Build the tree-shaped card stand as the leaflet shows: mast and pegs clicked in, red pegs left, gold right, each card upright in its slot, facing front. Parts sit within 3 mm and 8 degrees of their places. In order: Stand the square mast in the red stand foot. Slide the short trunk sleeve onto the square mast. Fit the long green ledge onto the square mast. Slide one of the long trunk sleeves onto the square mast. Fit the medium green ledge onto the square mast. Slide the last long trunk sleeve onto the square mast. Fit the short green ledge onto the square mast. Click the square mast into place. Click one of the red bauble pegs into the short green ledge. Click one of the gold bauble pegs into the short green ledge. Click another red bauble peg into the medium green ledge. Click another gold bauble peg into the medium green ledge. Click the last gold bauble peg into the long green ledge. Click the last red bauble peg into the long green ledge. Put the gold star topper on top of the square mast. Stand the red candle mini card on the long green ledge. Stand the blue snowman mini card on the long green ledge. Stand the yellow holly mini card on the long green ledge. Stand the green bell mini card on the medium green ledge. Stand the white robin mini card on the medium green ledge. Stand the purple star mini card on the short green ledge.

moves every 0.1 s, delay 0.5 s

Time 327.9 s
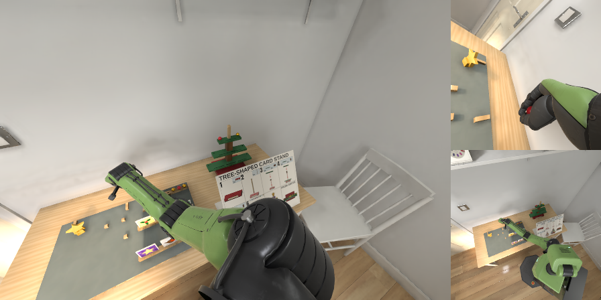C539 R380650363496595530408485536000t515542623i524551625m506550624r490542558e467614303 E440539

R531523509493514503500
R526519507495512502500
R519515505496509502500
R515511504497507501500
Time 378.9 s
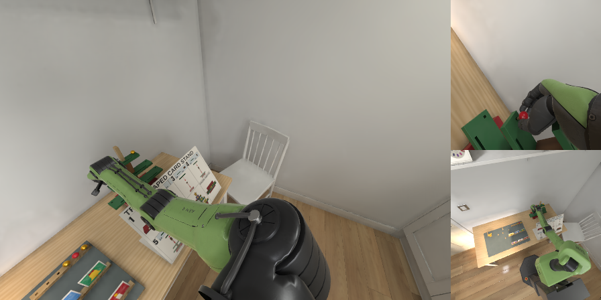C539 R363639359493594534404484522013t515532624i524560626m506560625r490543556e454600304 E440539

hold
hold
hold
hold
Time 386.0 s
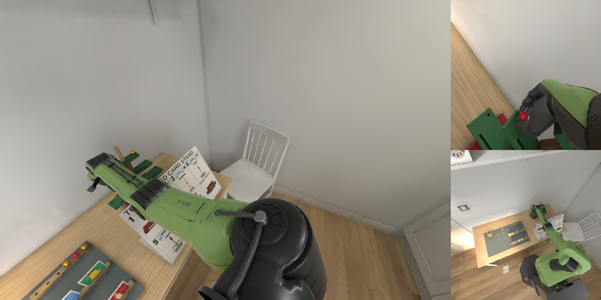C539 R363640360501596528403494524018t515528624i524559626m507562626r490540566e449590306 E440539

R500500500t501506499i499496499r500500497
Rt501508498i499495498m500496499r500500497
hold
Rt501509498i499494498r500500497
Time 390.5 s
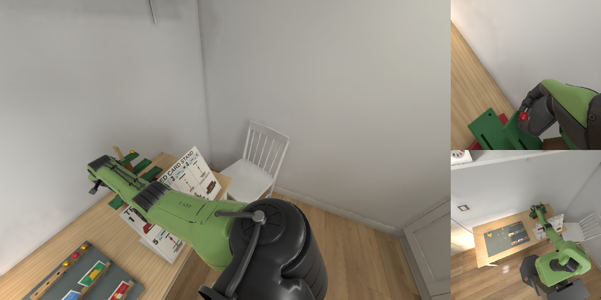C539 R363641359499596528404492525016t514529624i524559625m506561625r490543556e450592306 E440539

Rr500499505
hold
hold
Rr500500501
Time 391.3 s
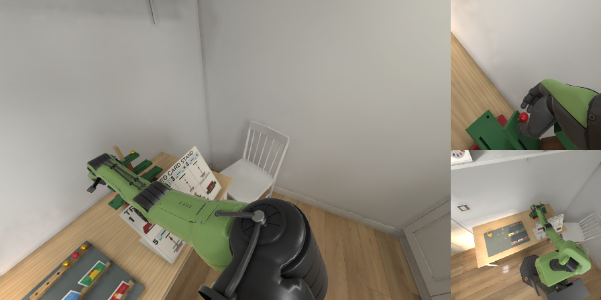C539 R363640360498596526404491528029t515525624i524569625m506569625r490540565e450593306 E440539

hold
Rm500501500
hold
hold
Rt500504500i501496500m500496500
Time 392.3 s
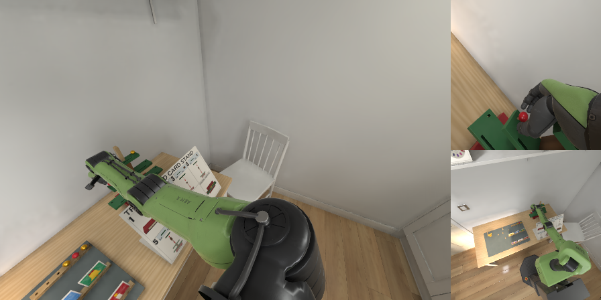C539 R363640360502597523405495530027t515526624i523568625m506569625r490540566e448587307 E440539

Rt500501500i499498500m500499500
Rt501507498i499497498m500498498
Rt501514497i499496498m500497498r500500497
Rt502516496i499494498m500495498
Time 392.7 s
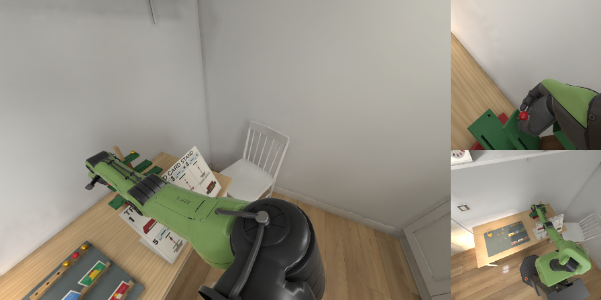C539 R363640360502597523405495530017t515530624i524562626m506562626r490540566e448587307 E440539

Rt501514496i499493498m500495498r500500497
Ri498492497m500494497r500500497
Ri498491497r500500497
Rr500500497
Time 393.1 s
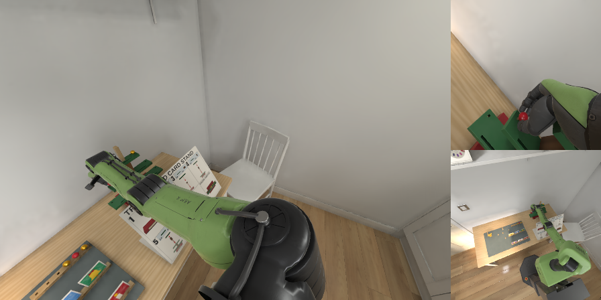C539 R363640360502597523405495530015t515530625i524560626m506560625r490540566e448587307 E440539

hold
R500500500501499500500i499492498m500495498r500501497
R500500499503498502500
R500501498506497505500
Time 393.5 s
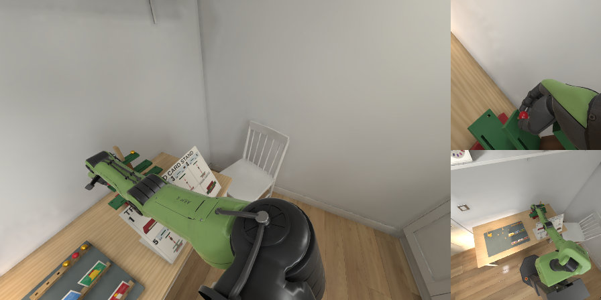C539 R363640360502597523405495530013t515532624i524560626m506560625r490540562e448587307 E440539

R502501497508496506500r500501499
R504501496508495505500
R503503496506496502500
R501506497504496500500t502513496r500501499
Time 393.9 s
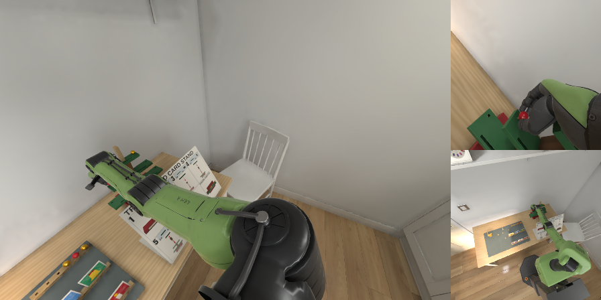C539 R363639360501597525404493528013t515532624i524560626m506560625r490541558e449589307 E440539

hold
R500503499
hold
R500502500
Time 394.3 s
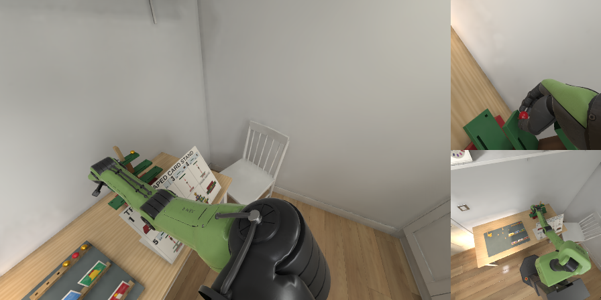C539 R364640359492593535404484521013t515532624i524560626m506560625r490542557e454601303 E440539

hold
hold
R501503499501499499500t503520493i497489495m499491496
R503504497501498498500t504527489i497485494m499487494
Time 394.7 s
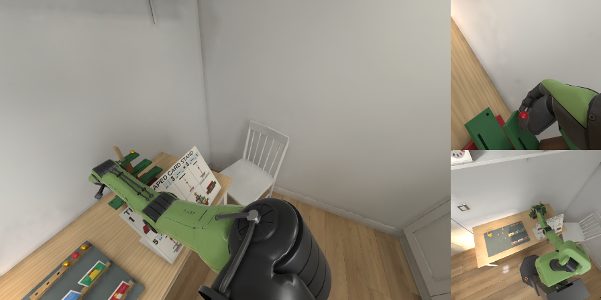C539 R364641359492593536403484519013t515532624i524560626m506560625r490543556e455602303 E440539

R505510495500499497500t504527489
R507515495498500496500i497484494
R508519495497500495500
R508521495497500495500
R508523495
R509524495497500495500
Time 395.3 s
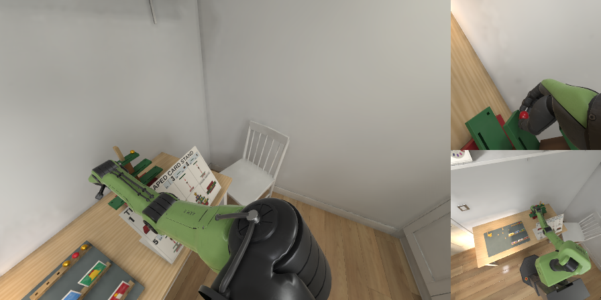C539 R364641358492592538403485517012t515533624i524560626m506560625r490543556e455603302 E440539

R508523496497500496500
R506521497
R506520497498500496500
hold
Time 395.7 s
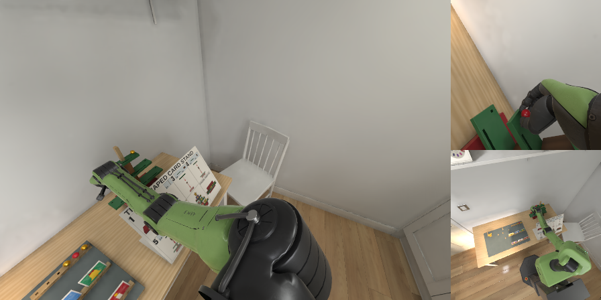C539 R365643358494593537402487517010t514537623i524560626m505564626r490543556e455603303 E440539

hold
R505524496497500495500
R505528496497499494500
hold
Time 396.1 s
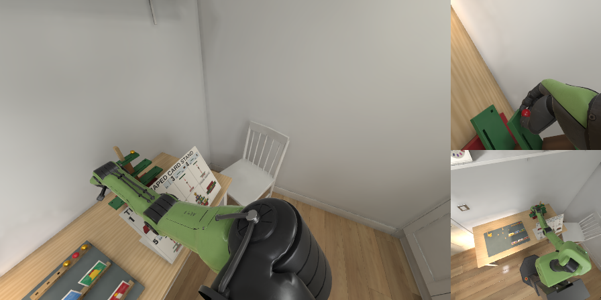C539 R365643358493593537402486517010t514538622i524561626m505565626r490543556e455603303 E440539

R506528496
hold
hold
R505526498t502511496i498492497m500490497
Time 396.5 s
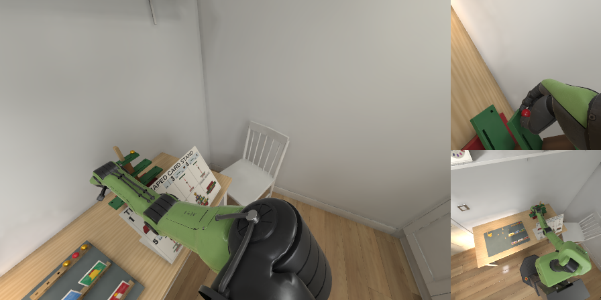C539 R364643358493593537402486517010t513538622i524560626m505565626r490543556e454602303 E440539

R504524499496501495500t501500500i500499500m500499500
R504520500495503497500t500498500i500502500m500501500
R504517502495504498500t501497500i501503500m500502499
R504515503496503498500t502495501i500504500m500503499
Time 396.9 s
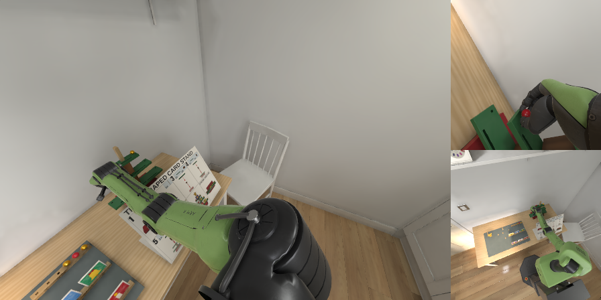C539 R364643358493593537402486517010t513538622i524560626m505565626r490543556e454602303 E440539

R503513502497502497500t503490502i500509501m500505499r500499502
R504512503t505487503i500509501m501504499r500499505
Rt506484504i500510501r500497506
Rt507481504i500508500m501498499r500498506
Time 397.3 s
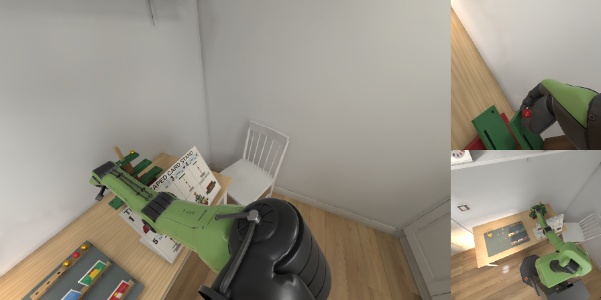C539 R364643358494594535403487520012t511537622i524561625m505567627r490543556e454601304 E440539

Rt507479504i500503500m501496500r500499505
Rt507477504i500498500
Rt507475504i500496500
R503513499t504482504r500500501
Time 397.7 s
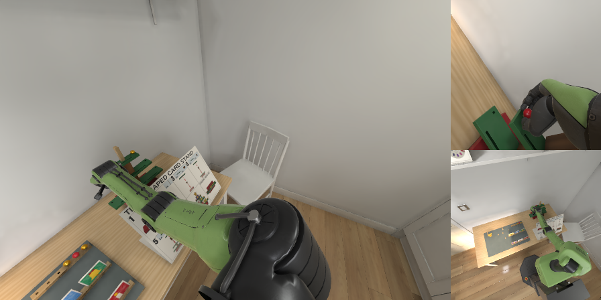C539 R365643358495594532403488522018t511537621i524567625m505572625r490541559e454601304 E440539

R501511500503496498500t502493503i500499500m500498500
R499509500506492497500t501500501i500498499m500496498r500501498
R498509499508491496500t501506500i499496499m500494498r500500497
R497509500508491496500t500492502i500499500m500501500r500500501
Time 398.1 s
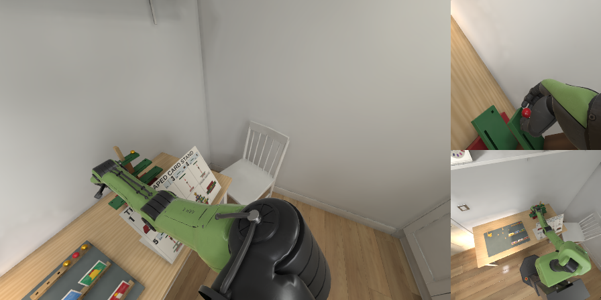C539 R365643359496594533403488522021t514534621i524571626m506569625r490540565e454600304 E440539

R497508500505494497500t500489503
Rt500486503m500503501
R500508501t501486503
Rt501486503
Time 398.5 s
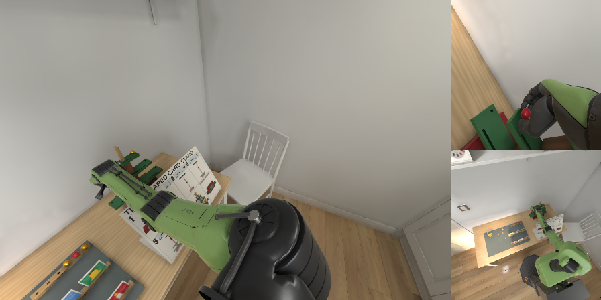C539 R364642359496592538402489514020t515533622i524568625m506567625r490540565e453601304 E440539

Rt502486503
Rt502486503
R502509502499500498500t503486502
R501508503497500495500t503486502
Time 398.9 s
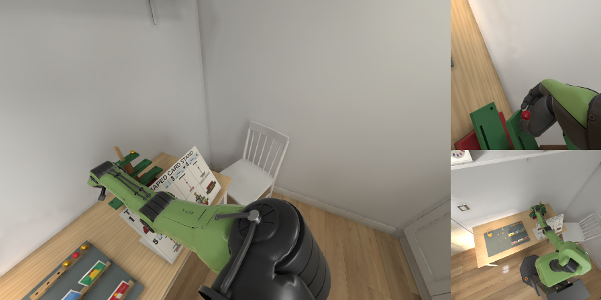C539 R363642358495590544401492506022t514531623i523568625m506568625r490540566e453600303 E440539

R499507504495500491500
R498506504495500491500t504488501
R499504502496500492500
Rt503493500
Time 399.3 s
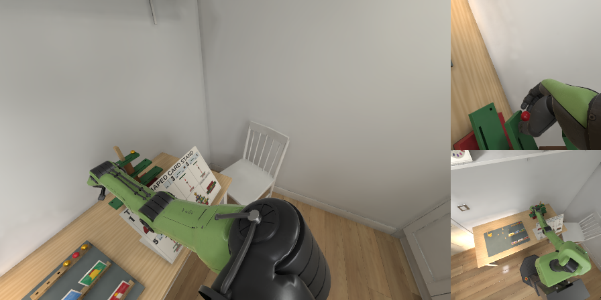C539 R363642359495590544401491506026t513527624i524568625m506569625r490540566e453599303 E440539

R501503499499500498500t503496500
Rt501502500m500499500
Rt500513498i500496499m500496499r500500499
R500503499500500500500t500515497r500500497
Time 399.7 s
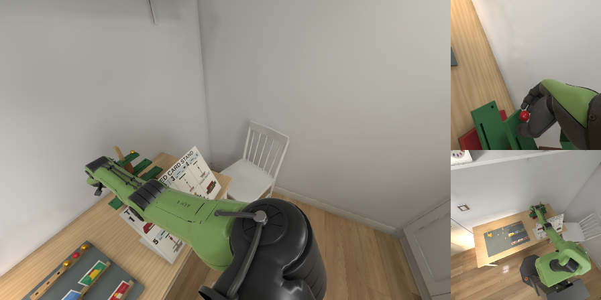C539 R363642360505592539400503506033t515520625i524568625m506569625r490540566e446582307 E440539

Rt500516497i500495499m500496498
Rt501510498i499495499m500497499r500500497
Rt499498502i500498501m500498501r500500502
R501502500t499495502i500497501m500498502
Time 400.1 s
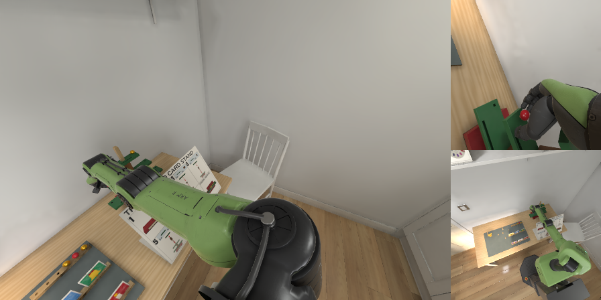C539 R363642359507592537400506505037t516517625i524569625m506568625r490540566e445579307 E440539

Rt499493501m500497501
Rt500496500i500494500m500495500
Ri500493500m500494500
Ri500493499m500495500
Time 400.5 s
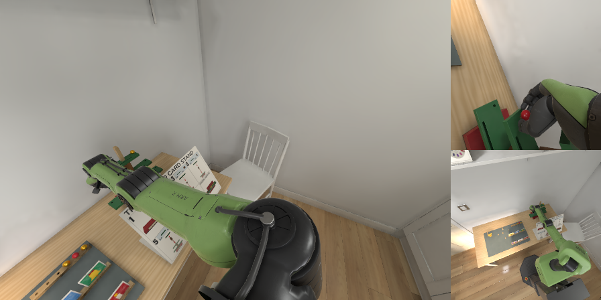C539 R363643359507592538400505505017t516532623i523566625m506563624r490540563e445579307 E440539

Ri500492499m500495500
Ri500497499m500494500
Rt500502500i500497499m500499499
Rt500507499i499495498m500498498r500500499
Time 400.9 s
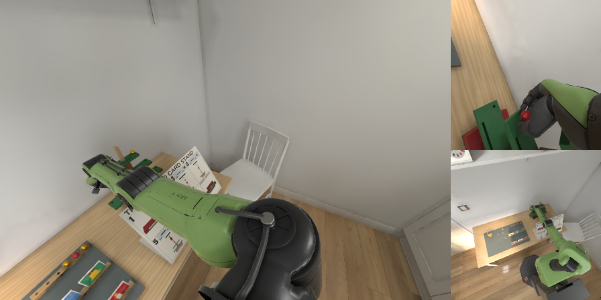C539 R362642359506592538400505505021t515526624i523564626m506560625r490540566e445579307 E440539

Rt501512497i499492497m499497497r500500497
Rt501513497i499491497m499495497
Rr500500497
Rt500504499m500498499r500500497
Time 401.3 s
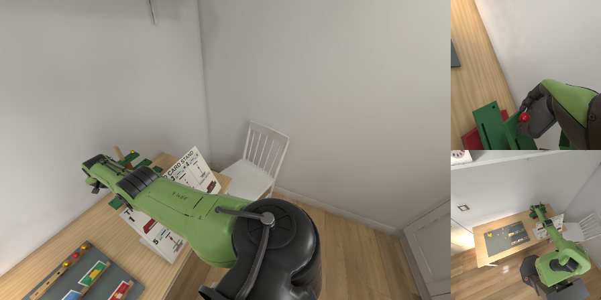C539 R362642359506592538400505505018t515525624i524561626m507554626r490540566e445579307 E440539

hold
Rr500500497
Rr500501497
hold
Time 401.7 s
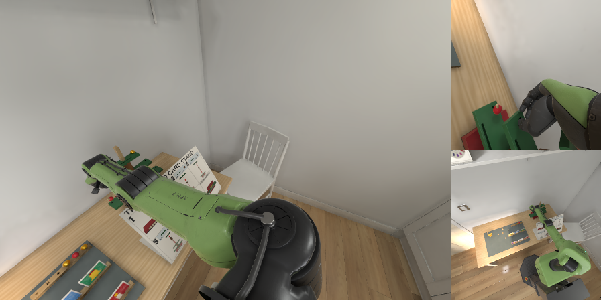C539 R362642359506592538400504505003t516537622i524560625m506551623r490540563e445579307 E440539

Rr500501498
Rr500501498
hold
Rr500501499
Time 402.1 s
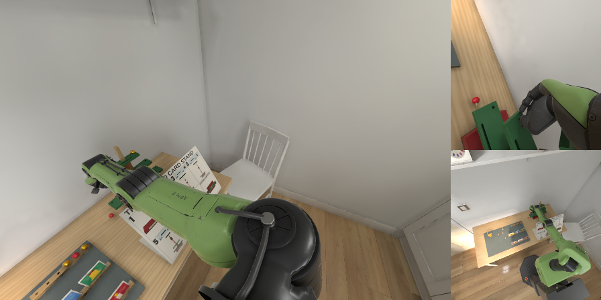C539 R362642359506592538400504505001t516539621i524559625m506550622r490540560e445579307 E440539

R500500500500500500500r500501499
hold
hold
hold
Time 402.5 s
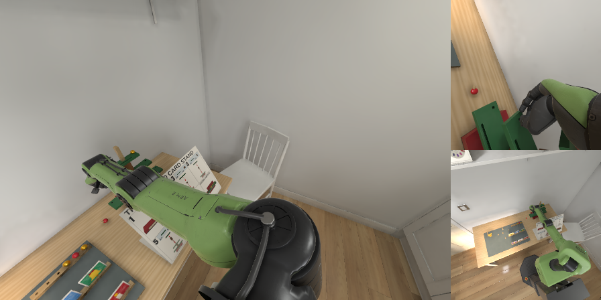C539 R362642359506592538400504505001t516539621i524560625m506550622r490542557e445579307 E440539

hold
hold
hold
hold
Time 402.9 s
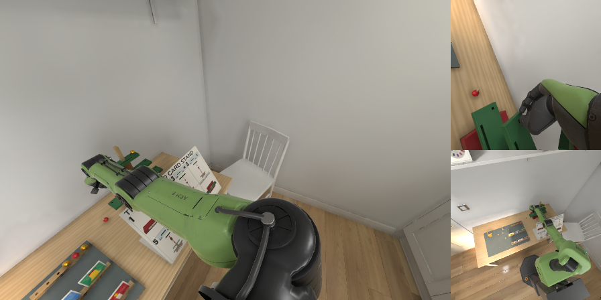C539 R362642359506592538400504505000t516539621i524557625m506550622r490543556e445579307 E440539

hold
hold
hold
hold
hold
hold
hold
R502501501
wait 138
R502494497498500498500e501505499
R502487492497500496500e500508497
R501483489497499497500i499497499
R501481489t500503500i499496500m500497500
R503480487499499499500
R506480486499498498500t499497503i501501502m500501503r500497511
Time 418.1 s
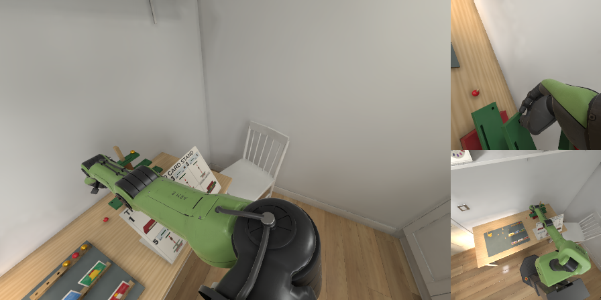C539 R362641358507593537400505505000t516539621i524555624m506550622r490543556e445579307 E440539

R516486488500496495500t499498503i501499502
R525495491500494490500t499499502
R531505497500492487500t500503501
R532510502500491485500t500505500
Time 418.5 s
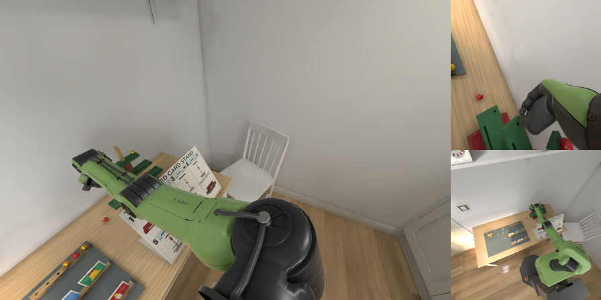C539 R363633353509593534400508504000t516540622i523551624m506548623r490543555e447587304 E440539

R532512506500490484500
R532508509500490484500t500505498i499497499m500497499r500500499
R534500512500491485500t501508497i499496498m500496498r500500497
R537494514499491485500t501507497
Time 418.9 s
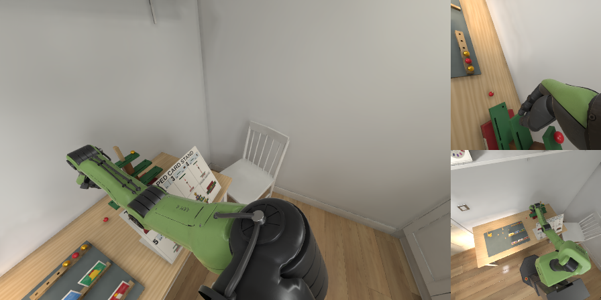C539 R372630349517592536402520495000t515538624i524551626m506550625r490540566e450595302 E440539

R541493514499490485500t500503499i500499499m500499499r500500497
R542493511499489485500r500500497
R542495507498490486500
R537495504497491487500r500501498
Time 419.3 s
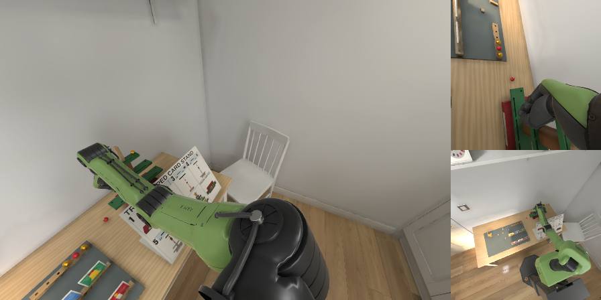C539 R387633352532586539411542481000t515541624i523550626m506550625r490540565e453596305 E440539

R523497502498495492500
R509499501499498497500
R502500501
hold
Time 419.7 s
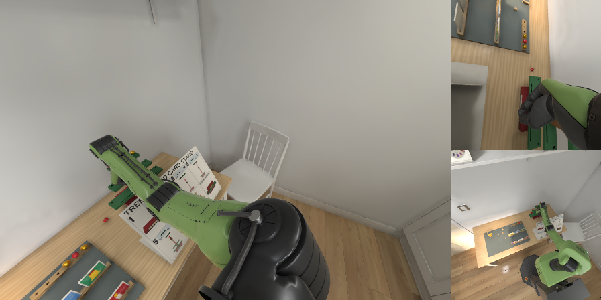C539 R405630357543579544426559468000t515541624i524550625m506550625r490540561e457599310 E440539

hold
hold
hold
R499499500
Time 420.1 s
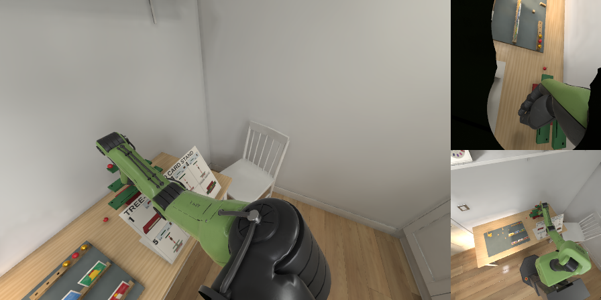C539 R411629357546576545432563463000t515541624i524550625m506550625r490541560e459600311 E440539

hold
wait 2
R500498499
R500491499e500492500
R500484500e500483500
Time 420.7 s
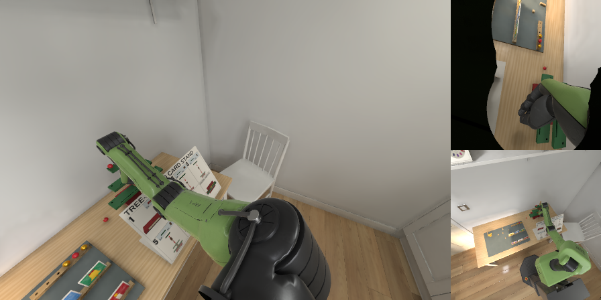C539 R411629358546576545432563463000t515541624i524550625m506550625r490541560e459600311 E440539

R500481500e500480500
R501486500e501485500
R500494500
R500499500
hold
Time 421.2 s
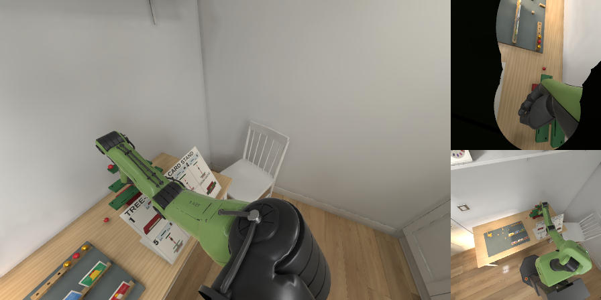C539 R411629358546577545432563463000t515541624i524550625m506550625r490541560e459600311 E440539

hold
hold
hold
B500500504
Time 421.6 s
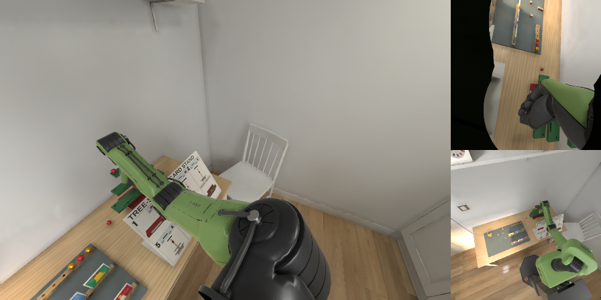C539 R411629358546576545432563463000t515541624i524550625m506550625r490541560e459600311 E440539

B500500514
B500500527
R499500499 B499500539
R498500499 B499500550
B499500559
B500500567
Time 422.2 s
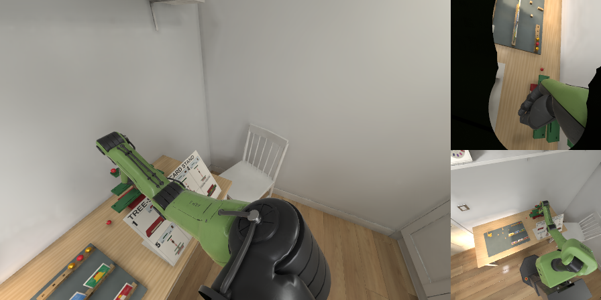C539 R411629358546577545432563463000t515541624i524550625m506550625r490541560e458600310 E440539

R500500499 B500500572
R499500499 B499500576
B499500578
B499500577
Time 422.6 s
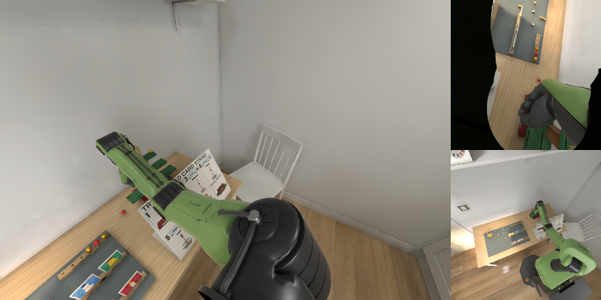C539 R411629357546577545432563463000t515541624i524550625m506550625r490541560e457600310 E440539

B499500575
B499500569
B499500563
B500500554
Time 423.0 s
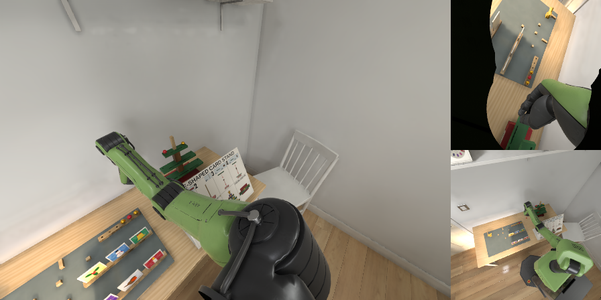C539 R411629357546577544432563462000t515541624i524550625m506550625r490541560e456600309 E440539

R501500500 B500500544
B500500533
B499500521
R501499500 B500500509
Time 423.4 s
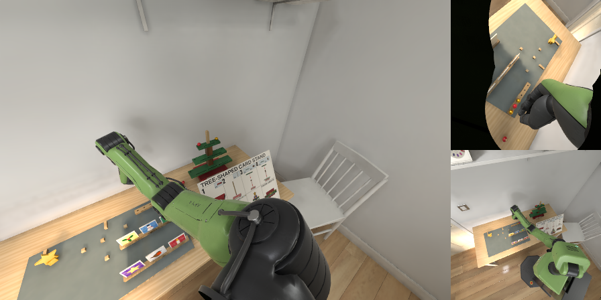C539 R411629357546577545432563463000t515541624i524550625m506550625r490541560e457600310 E440539

R502499500 B506500509
B518500522
R496502500 B530501539
B540502553
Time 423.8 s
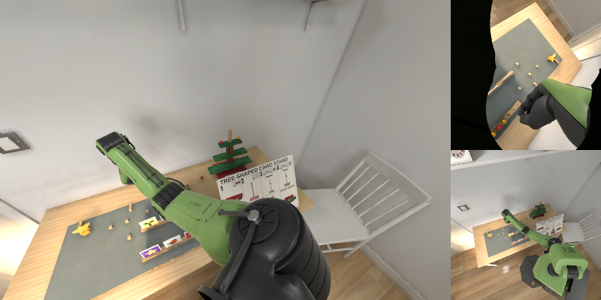C539 R411629358546576545432563463000t515541624i524550625m506550625r490541560e459600311 E440539

B547503562
R498500500 B551503567
B553503569
R500499499 B551503567
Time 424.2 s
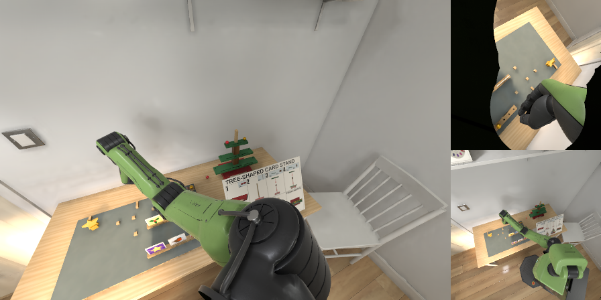C539 R410628358546577545432563463000t515541624i524550625m506550625r490541560e454600311 E440539

B546503561
B538502551
B528501535
R504497499 B516501520
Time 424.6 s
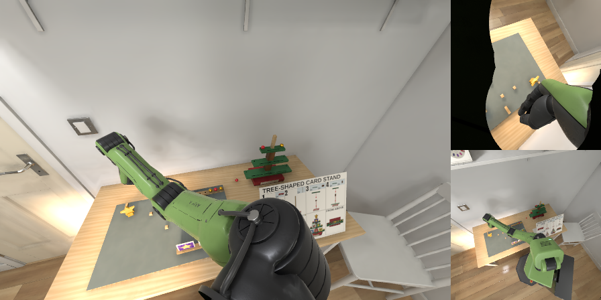C539 R411629357546577545432563463000t515541624i524550625m506550625r490541560e454600311 E440539

R505498500
hold
hold
hold
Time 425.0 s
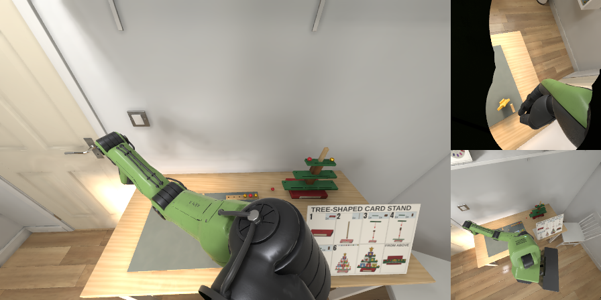C539 R411630357547576544432563462000t515541624i524550625m506550625r490541560e459600310 E440539

hold
R499500500
hold
hold
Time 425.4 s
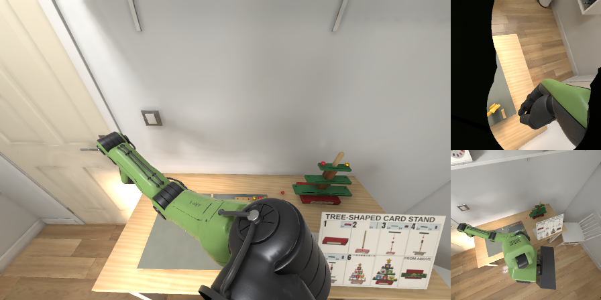C539 R411629358546576545432563463000t515541624i524550625m506550625r490541560e459600311 E440539

hold
hold
hold
hold
